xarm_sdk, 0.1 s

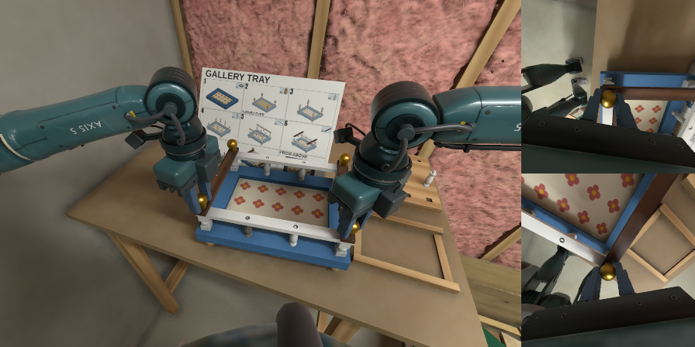R 370 -115 152, 0 1 -100, 62 -79 -1, 25. L 395 165 149, 1 0 -100, 96 -29 1, 26. Base. Head 7 41. Camera 112 11 482, 75 10 -66, 13 -99 0
right.set_servo_cartesian([369.9, -114.5, 151.9, -179.7, -0.4, 38.1])
right.set_gripper_position(196)
left.set_servo_cartesian([394.7, 165.0, 149.3, 179.7, 0.0, 73.2])
left.set_gripper_position(198)
base.move(0.0, 0.0, 0.0)
head.move(7.3, 41.3)

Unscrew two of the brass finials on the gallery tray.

right.set_servo_cartesian([369.9, -114.4, 151.8, -180.1, -0.1, 43.1])
right.set_gripper_position(316)
left.set_servo_cartesian([394.7, 165.0, 149.3, 179.7, 0.0, 77.7])
left.set_gripper_position(314)
head.move(7.4, 41.3)
